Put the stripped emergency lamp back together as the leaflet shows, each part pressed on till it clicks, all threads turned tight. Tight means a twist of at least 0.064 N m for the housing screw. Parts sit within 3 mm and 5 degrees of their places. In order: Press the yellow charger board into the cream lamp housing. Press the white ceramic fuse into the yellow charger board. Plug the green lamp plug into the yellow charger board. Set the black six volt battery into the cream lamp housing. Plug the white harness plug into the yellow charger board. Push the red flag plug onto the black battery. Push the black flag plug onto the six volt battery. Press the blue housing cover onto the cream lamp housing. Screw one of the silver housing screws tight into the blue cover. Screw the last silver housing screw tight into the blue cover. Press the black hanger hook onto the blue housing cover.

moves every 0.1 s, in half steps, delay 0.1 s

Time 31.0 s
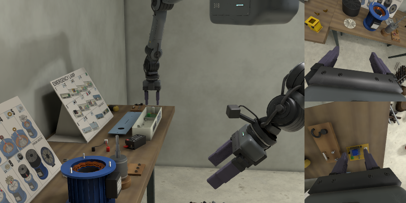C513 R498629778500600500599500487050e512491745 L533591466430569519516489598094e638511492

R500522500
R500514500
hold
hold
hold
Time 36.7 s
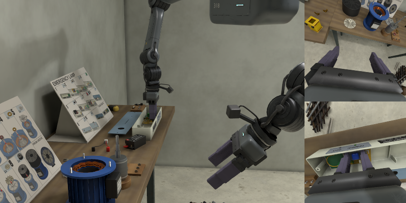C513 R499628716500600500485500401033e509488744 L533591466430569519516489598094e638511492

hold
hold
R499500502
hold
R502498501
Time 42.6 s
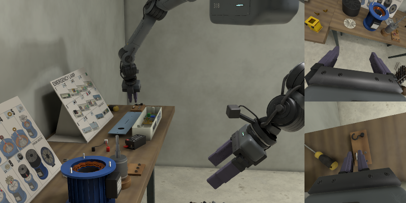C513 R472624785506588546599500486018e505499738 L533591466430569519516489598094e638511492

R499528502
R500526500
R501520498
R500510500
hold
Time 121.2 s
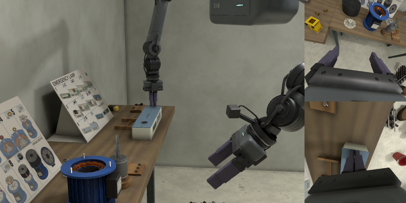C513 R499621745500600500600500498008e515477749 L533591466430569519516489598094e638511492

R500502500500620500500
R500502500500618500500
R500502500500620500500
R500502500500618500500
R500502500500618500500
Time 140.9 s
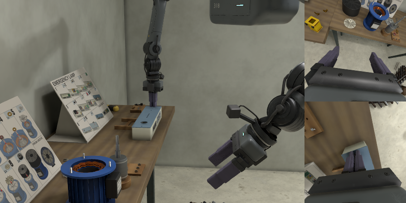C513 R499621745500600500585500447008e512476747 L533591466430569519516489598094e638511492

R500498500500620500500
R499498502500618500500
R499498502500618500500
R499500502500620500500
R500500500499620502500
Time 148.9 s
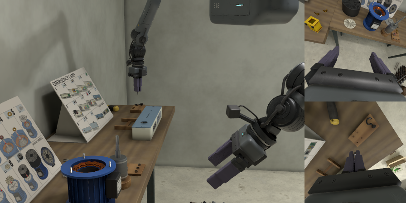C513 R479604769495600504560500580007e510464746 L533591466430569519516489598094e638511492

R503492387521420512500
R503496382525416508500
R503496382525416507500
R503496382525416500500
R504498383525418496500
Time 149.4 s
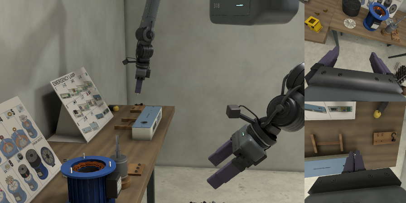C513 R480601738479597515488482598007e508461744 L533591466430569519516490598094e638511492

R506498384522418491500
R507498382520418486500
R506498379517418481500
R508498380514418479500
R509498381508416475500
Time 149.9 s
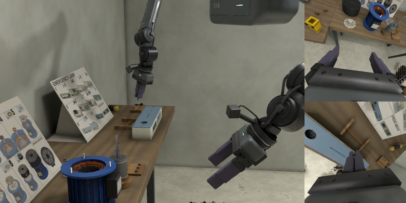C513 R482601705478596515421473555007e509479746 L533591466430569519516490598094e638511492

R512498379503416472500
R511498381501418473500
R510500385498420474500
R511504396495428477500e473586444
R510512415493440483500e467552448
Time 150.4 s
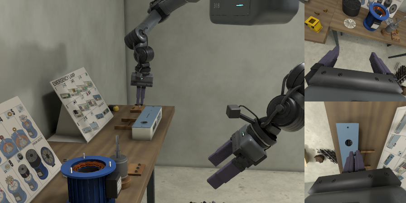C513 R485600672493600504402494482007e506508735 L533591466430569519516490598094e638511492

R508530441495458490500e469530460
R505546466496474492500e482522473
R503546486
R501534498500498500500
R499518502
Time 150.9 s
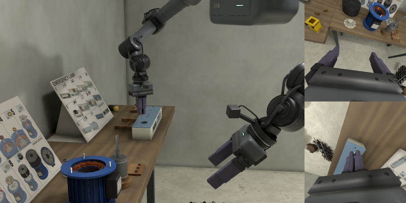C513 R486609661501600500411501455007e502515728 L533591466430569519516490598094e638511492

hold
hold
hold
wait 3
R502508501
R502518501
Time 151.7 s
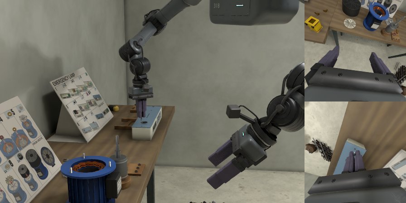C513 R486611661500600500411500455007e503515728 L533591466430569519516489598094e638511492

R501526498
R501530498
R500524500
R500516500
R498510499
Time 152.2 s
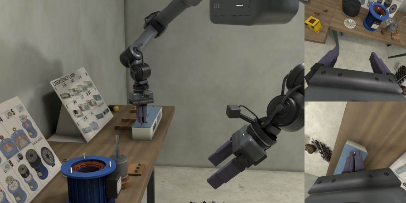C513 R487617661500600500411500455007e503518727 L533591466430569519516489598094e638511492

hold
R500510500
hold
R500508500
R501496498
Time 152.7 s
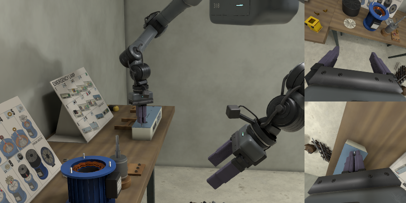C513 R486617661500600500411500455007e503518727 L533591466430569519516489598094e638511492

R501480498
R500468500
R497468501
R500480500
hold
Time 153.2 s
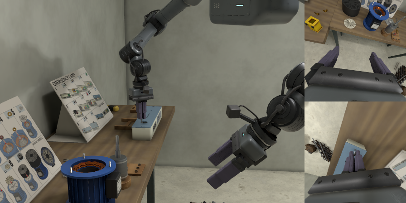C513 R486611661500600500411500455007e502515728 L533591466430569519516489598094e638511492

hold
hold
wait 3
R499510502
R497518501
R498526499
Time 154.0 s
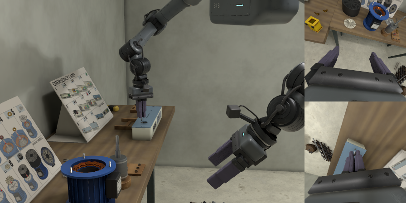C513 R486612661500600500411500455007e503516728 L533591466430569519516489598094e638511492

R500530500
R500524500
R500516500
R498510499
R498510499499500502500
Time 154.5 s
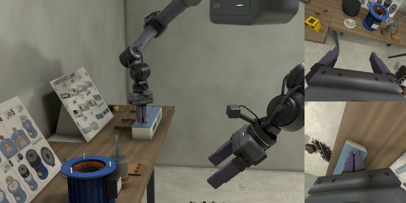C513 R486617661501600500411501455007e503518727 L533591466430569519516489598094e638511492

hold
hold
R501504498
R501490503
hold
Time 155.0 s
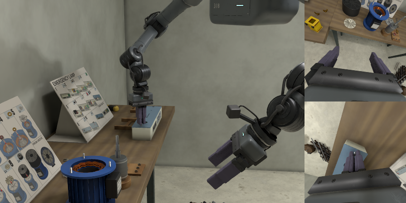C513 R486618661500600500411500455008e503517727 L533591466430569519516490598094e638511492

hold
hold
hold
R500502500
R500504500
R500506500
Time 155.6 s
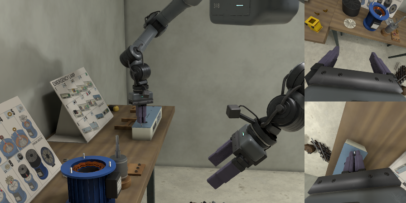C513 R486617661500600500411500455008e504517727 L533591466430569519516489598094e638511492

R500506500
R500506500
R500506500
R500506500
R500506500
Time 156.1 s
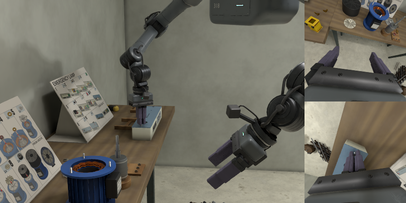C513 R486619661500600500411500455008e504518727 L533591466430569519516489598094e638511492

R500506500
R500506500
R499506502
R502506501
R501506496
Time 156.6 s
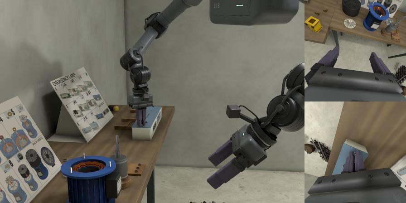C513 R486621661499600501411500455008e504519726 L533591466430569519516489598094e638511492

R501506498
R501506498
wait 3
R500504500
hold
R503506499
hold
hold
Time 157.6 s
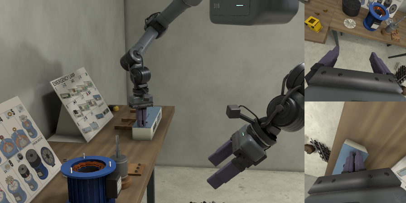C513 R486621661500600500411500454008e504519727 L533591466430569519516489598094e638511492

R501506496
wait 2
R499504496
hold
R497506497
hold
R498504499
R497504501
R497504501500500500500
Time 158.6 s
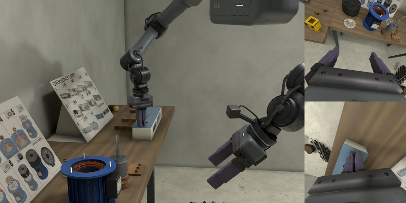C513 R486621661500600500411500454008e504519726 L533591466430569519516489598094e638511492

hold
R501506503
R501506504
R503504503
hold
R506506502
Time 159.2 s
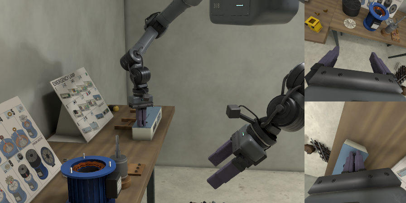C513 R486621661500600500411500454008e504518727 L533591466430569519516489598094e638511492

hold
R508506501
R509506499
R508508496
hold
R506506496
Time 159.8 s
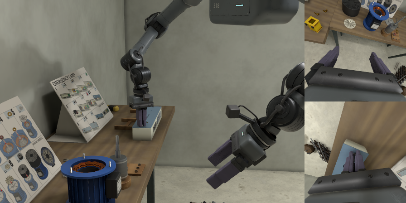C513 R486621661499600500411500454008e504519726 L533591466430569519516489598094e638511492

R505506493
R503506492
hold
R499506491
R496506492
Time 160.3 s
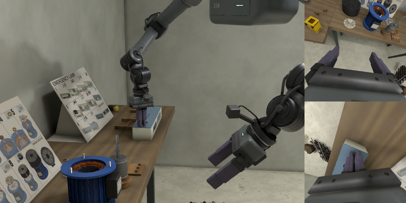C513 R486621661500600501411500454008e504519726 L533591466430569519516489598094e638511492

hold
R496506499
R494504500
R493504502
R494504506
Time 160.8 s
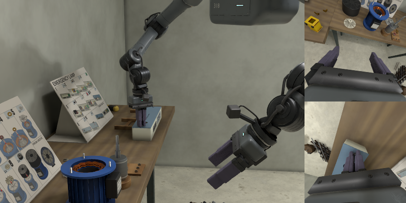C513 R486621661501600500411500454008e504519726 L533591466430569519516489598094e638511492

R495504509
hold
R501506511
R504506512
R506506513
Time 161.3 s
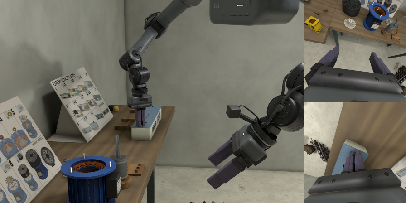C513 R485621661500600499411500454008e504518727 L533590466430569519516490598094e638511492

R509506511
R509506510
R513506506
R512506502
R511508499
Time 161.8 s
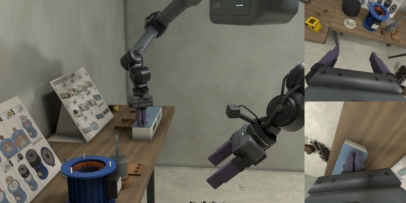C513 R486621663500600499411499455008e504518728 L533591466430569519516489598094e638511492

hold
R510506495
R513506492
R510508491
R505506491
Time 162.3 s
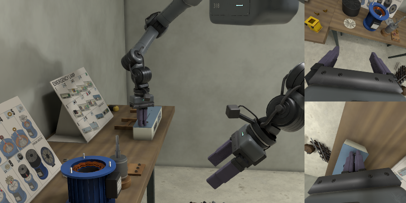C513 R487621662499600500411500454008e504518727 L533591466430569519516489598094e638511492

R501506490
R499506489
R498506489
R498506489
R495504490
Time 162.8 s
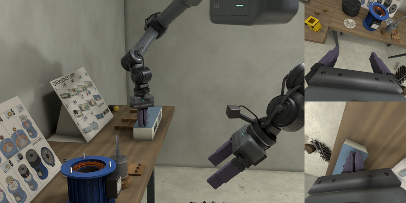C513 R487621661500600500411500454008e504519726 L533591466430569519516489598094e638511492

hold
R495504496
R492506497
R491504497
R492504499
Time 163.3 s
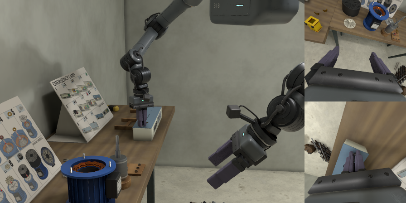C513 R486621660501600500411501454008e503519725 L533591466430569519516489598094e638511492

R491504501
R492504504
hold
R495504507
R497504509
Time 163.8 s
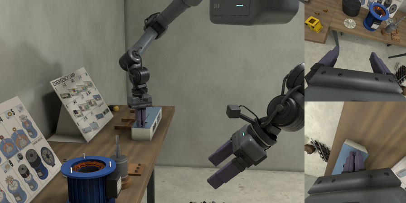C513 R485621660501600500411500454008e503519726 L533591466430569519516489598094e638511492

R499506510
R501506511
R502506511
R504506512
R506506513
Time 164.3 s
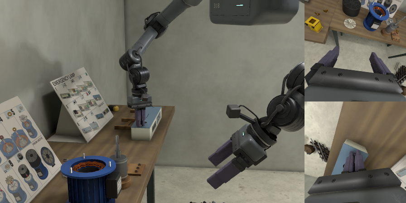C513 R485621661500600499411500454008e504518727 L533591466430569519516490598094e638511492

hold
R509506510
hold
R510506508
R509508505
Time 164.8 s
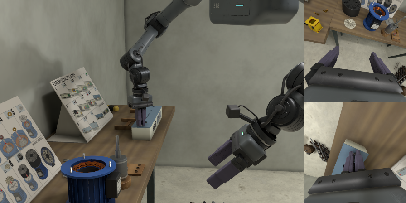C513 R486621662500600499411499455008e504518728 L533591466430569519516490598094e638511492

R511508506
R511508504
R512506502
R513508500
R511508498
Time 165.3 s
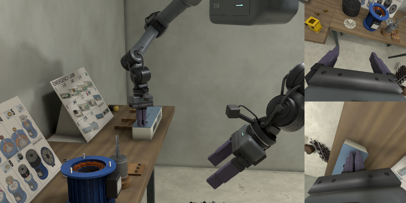C513 R486621662499600500411499455008e504518728 L533591466430569519516489598094e638511492

R510506495
R509506493
R505508491
R501506490
R498506489
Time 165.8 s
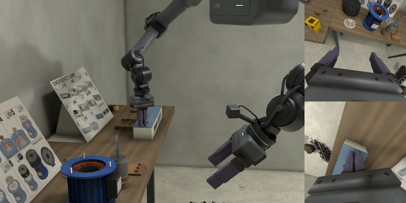C513 R487621662500600501411500454008e504519727 L533591467430569519516489598094e638511492

R496506488
R496506494
R495504496498504499500
R494504498
R494504500499500502500
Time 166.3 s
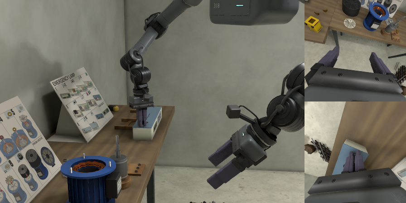C513 R486621661501600500410501456008e504519726 L533591466430569519516489598094e638511492

R493504502499494502500
R495506502
R496504505
R496504505502506501500
R497504508502508501500
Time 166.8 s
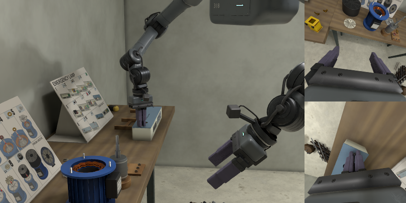C513 R486621661501600499411500454008e504519726 L533591466430569519516490598094e638511492

R497506508501502503500
R499506508502494501500
R501506509502494501500
hold
R503506510502504501500
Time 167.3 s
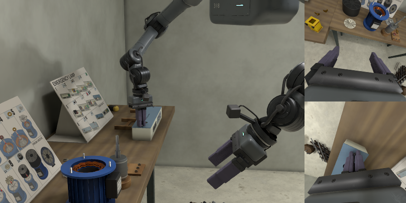C513 R486621661500600499412499453008e504518727 L533591466430569519516490598094e638511492

R505506510502508501500
hold
R504506506503496499500
R503506503503492499500
hold
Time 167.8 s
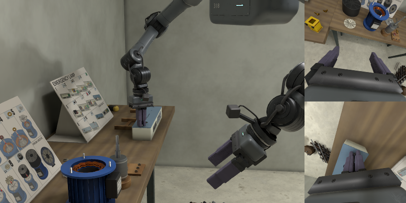C513 R486621661500600499411499454008e504518727 L533591466430569519516490598094e638511492

R504506501503502499500
R504506501503506499500
R502506501502506501500
R502506501500500500500
R502506501500494500500
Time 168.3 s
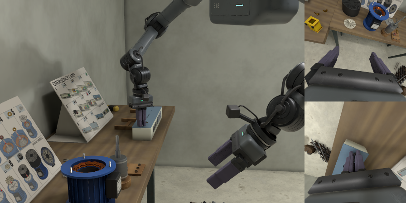C513 R486621662500600500410500456008e504518727 L533591466430569519516489598094e638511492

R502506501500494500500
R502506501500500500500
R504506501502506501500
R504506501502506501500
R504506499500500500500
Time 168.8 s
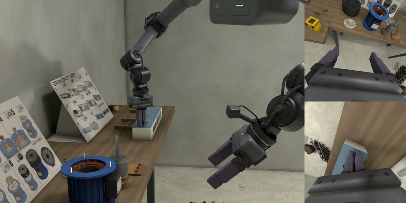C513 R486621662500600500411499455008e504518727 L533591466430569519516489598094e638511492

R506506500501494498500
R506506500501494498500
R507506498
R510506497500504500500
R508506496500508500500
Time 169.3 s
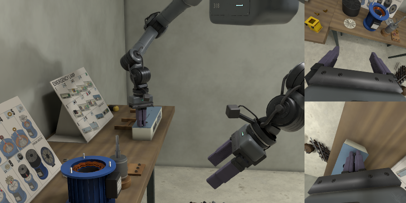C513 R486621661500600500412500453008e504518727 L533591466430569519516489598094e638511492

R506508496501504498500
R504506495501496498500
R502506494500492500500
R500506494
R498506493498504499500
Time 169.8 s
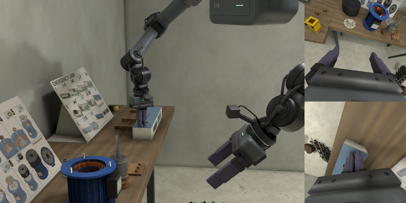C513 R486621661500600500412500453008e504519726 L533591466430569519516489598094e638511492

R498506493498508499500
R496506492
R494504494500498500500
R493504495499494502500
R494504498
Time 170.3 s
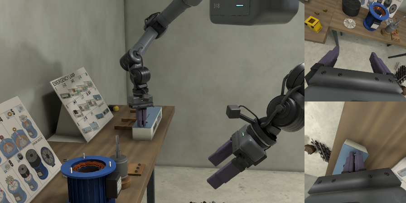C513 R486621661500600500411500454008e503519726 L533591466430569519516489598094e638511492

R497504503500502500500
R498504506500506500500
R499506508
R501504511
R502504511502496501500
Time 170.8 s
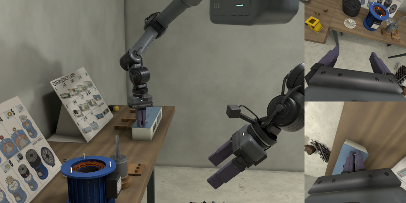C513 R486621661500600499411500455008e504518727 L533591466430569519516490598094e638511492

R502506511502494501500
R506506508502498501500
R508506507502506501500
hold
R509506503
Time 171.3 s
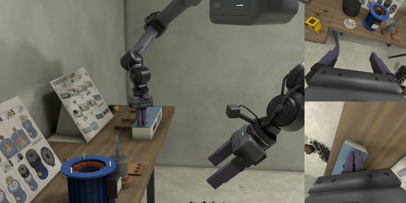C513 R486621662499600499411499455008e504518727 L533591466430569519516490598094e638511492

R510506501503496499500
R511508499503492499500
R508508496501496498500
R506506496501504498500
R506506494501508498500
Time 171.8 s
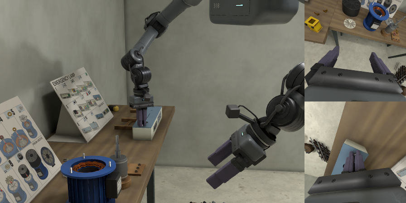C513 R486621662499600500411499453008e504518727 L533591466430569519516489598094e638511492

R506506489
R504506489498496499500
R501506492498492499500
R496506492
R496506492500502500500
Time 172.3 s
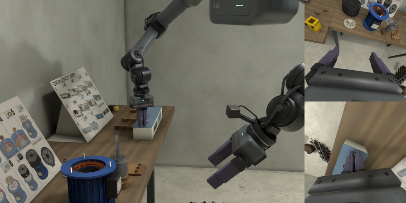C513 R487621661500600500412500453008e504519726 L533591466430569519516489598094e638511492

R494506494500508500500
R491504495
R491504497499500502500
R492504499499494502500
R494504504499494502500
